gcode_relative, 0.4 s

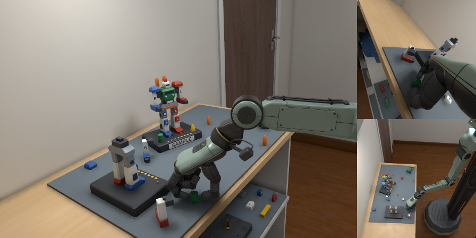R 520 241 17, 5 3 -100, 83 56 6, 18, tips 22 29 129, 23 81 131, 8 52 89, -13 48 79. Base. Camera 137 724 476, 61 -71 -36, -78 -62 -8

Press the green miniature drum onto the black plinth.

G91 G1 X0.0 Y0.0 Z0.0 A0.0 B0.0 C0.0 S9.8
M100 (thumb) 0.0 4.4 -0.2
M100 (index) 1.8 -6.5 0.1
